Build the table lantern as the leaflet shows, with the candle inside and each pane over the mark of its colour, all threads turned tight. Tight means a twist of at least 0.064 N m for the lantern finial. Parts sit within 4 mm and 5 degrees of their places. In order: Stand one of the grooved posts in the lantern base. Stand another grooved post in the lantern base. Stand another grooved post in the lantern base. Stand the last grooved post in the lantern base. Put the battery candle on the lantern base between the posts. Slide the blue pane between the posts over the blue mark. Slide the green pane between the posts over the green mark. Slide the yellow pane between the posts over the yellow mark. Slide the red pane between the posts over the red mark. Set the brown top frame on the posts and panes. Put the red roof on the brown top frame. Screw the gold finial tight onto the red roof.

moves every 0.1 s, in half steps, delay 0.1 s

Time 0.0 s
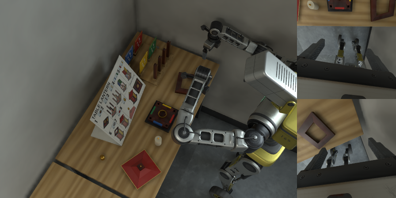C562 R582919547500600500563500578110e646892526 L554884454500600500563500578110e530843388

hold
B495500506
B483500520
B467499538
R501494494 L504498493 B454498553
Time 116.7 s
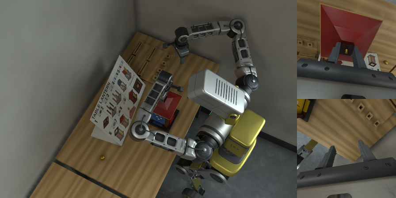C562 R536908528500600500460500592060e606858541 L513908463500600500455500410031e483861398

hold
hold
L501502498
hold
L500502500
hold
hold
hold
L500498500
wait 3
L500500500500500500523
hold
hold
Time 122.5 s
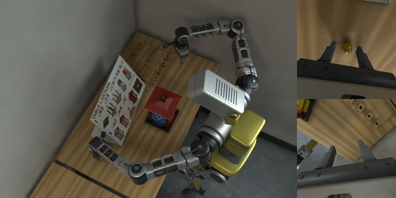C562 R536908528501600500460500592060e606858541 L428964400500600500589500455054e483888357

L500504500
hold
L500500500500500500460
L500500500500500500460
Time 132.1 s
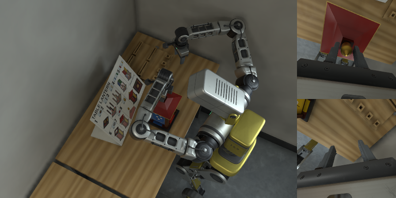C562 R536908528500600500460500592060e606858541 L513904463499600500515500599037e484857398

L500498500500388500500
L500500500500390500500
L501500498500390500500e507476495
L500500500500388500500
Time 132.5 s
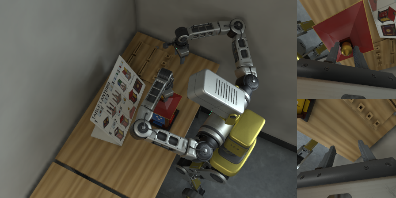C562 R536908528501600500460500592060e606858541 L513904463500600499438501578037e486852397

L500500500500388500500
L500500500500390500500
L500500500500390500500e512474495
L502500501500388500500
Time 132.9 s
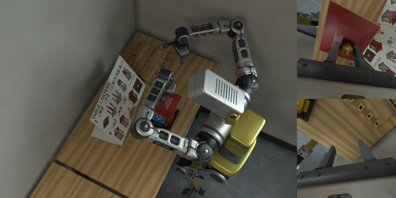C562 R536908528501600500460500592060e606858541 L513904463500600499402500518037e487849396

L500498500500388500500
L500500500499390502500
L500500500500390500500
L500500500500390500500e516470495
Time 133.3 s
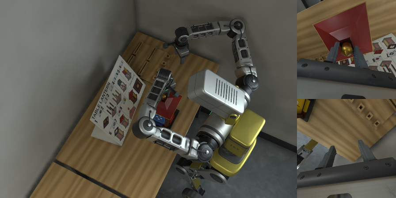C562 R536908528501600500460500592060e606858541 L513904463501600499426500433037e490843395

L500500500500388500500
L500500500500388500500
L500500500500390500500
L500500500500408500500
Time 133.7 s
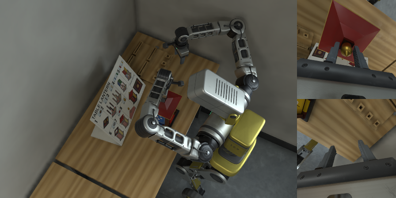C562 R536908528500600500460500592060e606858541 L513904463501600500499500400037e494837394

L500500500500438500500
L500500500500466500485
hold
hold
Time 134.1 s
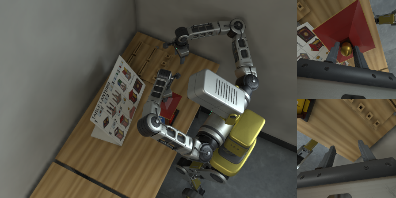C562 R536908528501600500460500592060e606858541 L513904463501600501539500408028e495834394

hold
L500500500500518500500
L500500500500550500500
L500500500500580500500
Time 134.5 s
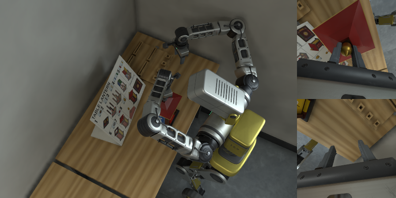C562 R536908528500600500460500592060e606858541 L513904463501600501530500405027e494836394

L500500500500602500500e485522504
L500500500500616500500
L500500500500620500500
L500500500500620500500
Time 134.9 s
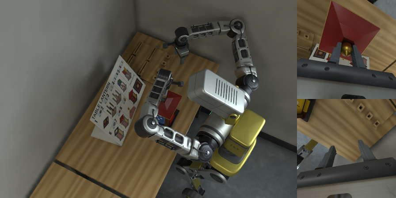C562 R536908528500600500460500592060e606858541 L513904463501600500455500411027e490842395

L500500500500618500500
L500500500500618500500e489522504
L500500500500620500500
L500500500500620500500
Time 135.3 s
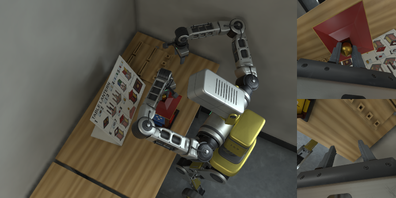C562 R536908528501600500460500592060e606858541 L513904463501600499403500477027e488847396

L500500500500620500500
L500500500502620501500
L500500500500618500500e493518501
L500500500500618500500
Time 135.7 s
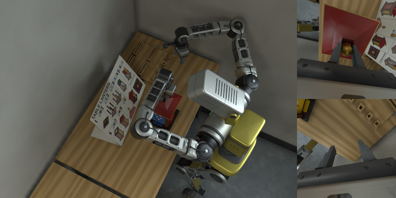C562 R536908528501600500460500592060e606858541 L513904463500600499415500552027e486852397

L500500500500620500500
L500500500500620500500
L500500500500620500500
L500500500500620500500e496514503
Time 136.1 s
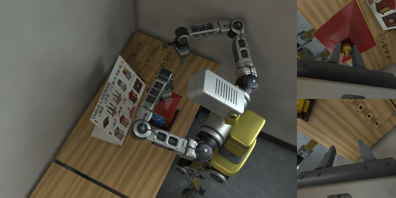C562 R536908528500600500460500592060e606858541 L512904463499600500496500600027e484858398

L502500501500620500500
L502500501500620500500
L500500500500620500500
L500500500500604500500
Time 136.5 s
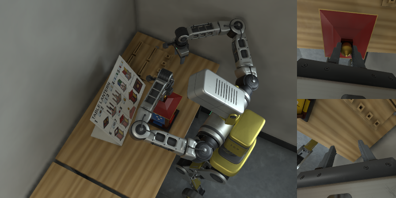C562 R536908528500600500460500592060e606858541 L513904464499600501575500566027e483862399

L500500500500578500500
L502500501500550500500
L500500500500522500500
hold
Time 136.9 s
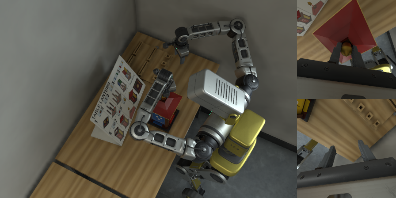C562 R536908528500600500460500592060e606858541 L513904464500600501598500521027e483864399

hold
hold
L500498500500500500510
L500498500498494499500
L500498500499468497500e502488496
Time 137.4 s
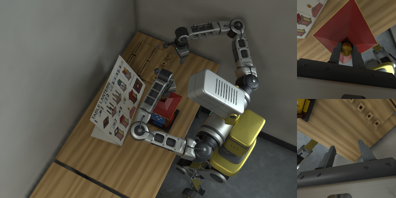C562 R536908528501600500460500592060e606858541 L513904464500600501598500521037e483864399

L500500500501438498500
L500500500500412500500
L500500500500398500500
L500500500500392500500
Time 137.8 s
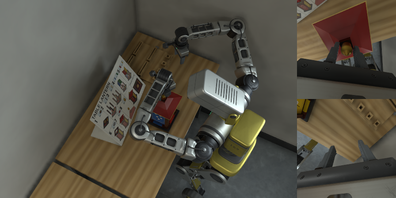C562 R536908528501600500460500592060e606858541 L513904464500600501575500566037e483861398

L501500498500390500500e505476494
L500500500500388500500
L500498500500388500500
L500500500500388500500
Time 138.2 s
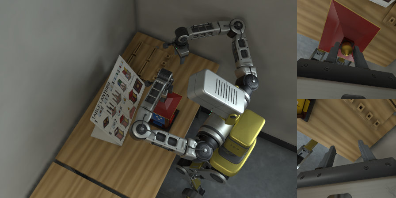C562 R536908528500600500460500592060e606858541 L513904464499600500504500600037e484856397

L500500500500390500500
L500500500500390500500
L500500500500388500500e509474496
L500500500500388500500
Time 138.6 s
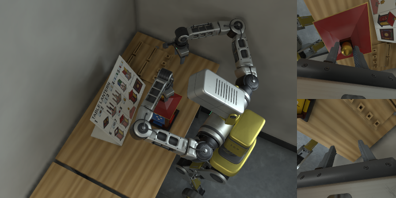C562 R536908528501600500460500592060e606858541 L513904463499600500430500571037e486852397

L500500500500390500500
L500500500500390500500
L500498500500388500500e511474496
L500500500500388500500
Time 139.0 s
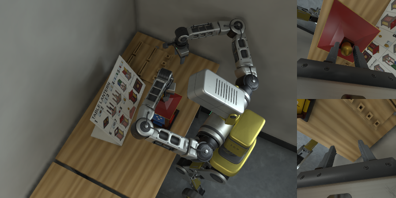C562 R536908528501600500460500592060e606858541 L513904463500600499400500497037e488847396

L500500500500390500500
L500500500500390500500
L500500500500390500500e517470497
L500500500500390500500
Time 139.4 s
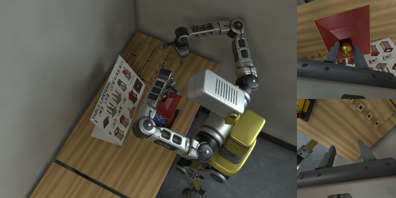C562 R536908528501600500460500592060e606858541 L513904463500600499434500425037e490842395

L500498500500388500500
L500500500500388500500
L500500500500394500500
L501500498500422500500
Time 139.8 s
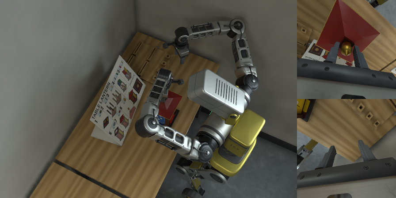C562 R536908528501600500460500592060e606858541 L513904463501600500509500400037e494836395

L500500500500454500486
L500500500500478500500
hold
hold
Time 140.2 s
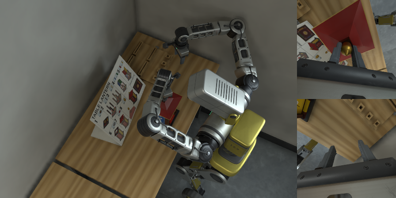C562 R536908528500600500460500592060e606858541 L513904463501600500540500408027e495835395

L500500500500506500500
L500500500500534500500
L500500500500566500500e491512500
L500500500500594500500
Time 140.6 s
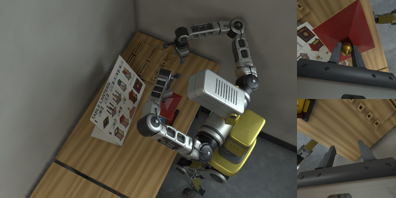C562 R536908528500600500460500592060e606858541 L513904463501600500524500403027e494836395

L500500500500610500500
L500500500500618500500
L500500500500620500500
L500500500500620500500
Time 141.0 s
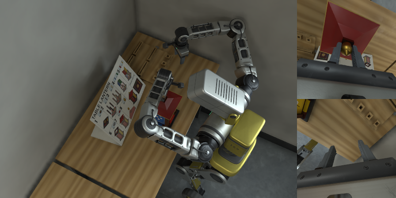C562 R536908528500600500460500592060e606858541 L513904463500600500446500416027e490843395

L500500500500618500500e489522504
L500500500500618500500
L500500500500620500500
L500500500500620500500
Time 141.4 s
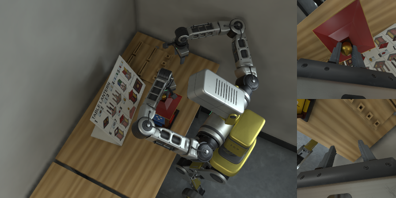C562 R536908528500600500460500592060e606858541 L513904463500600499403500477027e488847396

L500500500500620500500
L500500500500620500500e492520503
L500500500500620500500
L500500500500620500500
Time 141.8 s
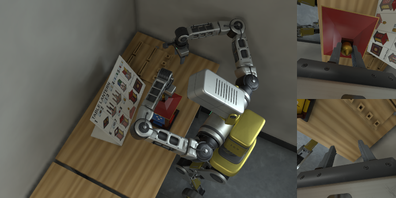C562 R536908528500600500460500592060e606858541 L513904463499600500428500569027e485853397

L500500500500618500500
L500500500500618500500e495518502
L500500500500620500500
L500500500500620500500
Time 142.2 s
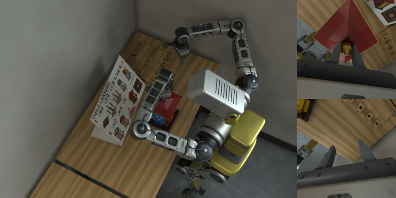C562 R536909528501600500460500592060e606858541 L513904463499600500507500600027e484858398

L500500500500620500500
L500500500500620500500e496516503
L502500501500614500500
L500500500500592500500
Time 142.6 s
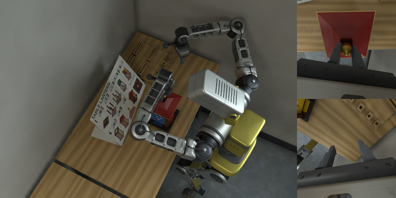C562 R536908528500600500460500592060e606859541 L513904463500600501581500559027e483862399

L500500500500566500500
L500500500500536500500
hold
hold
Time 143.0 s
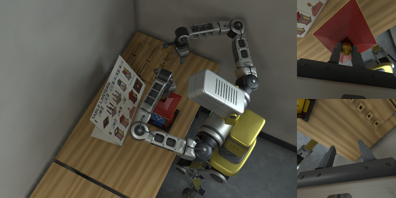C562 R536908528500600500460500592060e606858541 L513904463500600501598500521027e483864399

L500500500500498500510
L500500500500494500500
L500500500500468500500
L500500500500436500500
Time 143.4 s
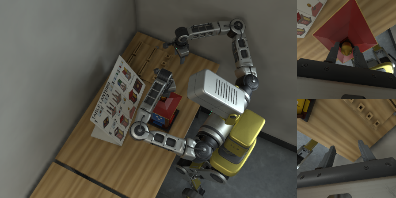C562 R536908528500600500460500592060e606858541 L513904463500600501597500526037e483864399

L500500500500408500500e503480495
L500500500500392500500
L500500500500384500500
L500500500501384498500
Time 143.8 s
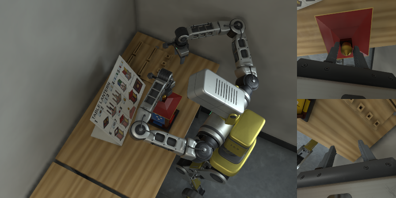C562 R536908528500600500460500592060e606858541 L513904463499600500558500582037e483860398

L500500500500384500500e505478494
L500500500500384500500
L500498500500384500500
L500500500500384500500
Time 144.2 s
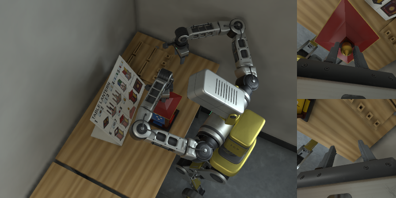C562 R536909528501600500460500592060e606858541 L513904463499600500487500599037e484856398

L500500500500382500500e509474496
L500500500500382500500
L500498500500384500500
L500500500500384500500
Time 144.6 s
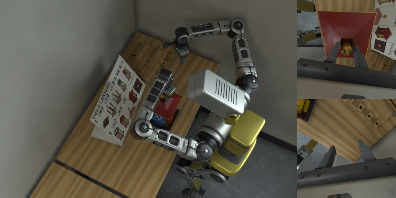C562 R536908528500600500460500592060e606859541 L513904463500600500411500545037e486851397

L500500500500384500500
L500500500500384500500e513470496
L500500500500384500500
L502500501500384500500
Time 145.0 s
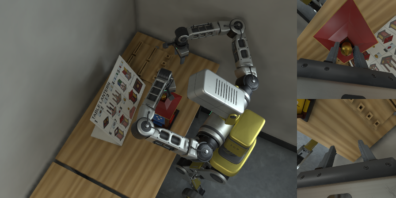C562 R536908528500600500460500592060e606858541 L512904463500600499407500462037e489845396

L500500500500384500500
L500500500499384502500
L500500500500384500500
L500500500500390500500e520468496
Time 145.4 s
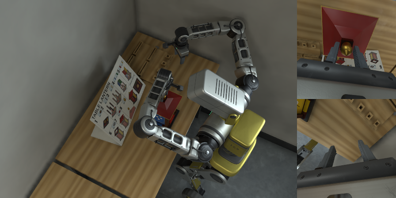C562 R536908528501600500460500592060e606858541 L513904463500600499468499405037e492840395

L500500500500418500500
L500498500500450500485
L500500500500478500500
hold
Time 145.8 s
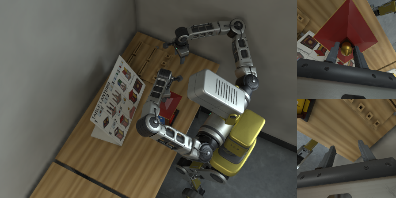C562 R536908528500600500460500592060e606858541 L513904463501600500518500402037e494836395

hold
L500500500500506500500
L500500500500532500500
L500500500500566500500
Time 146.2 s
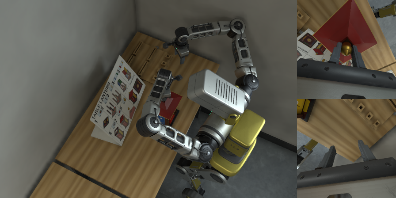C562 R536908528501600500460500592060e606858541 L513904463501600500517500401027e494837395

L500500500500592500500
L500500500500608500500
L500500500500616500500
L500500500500618500500e487524504
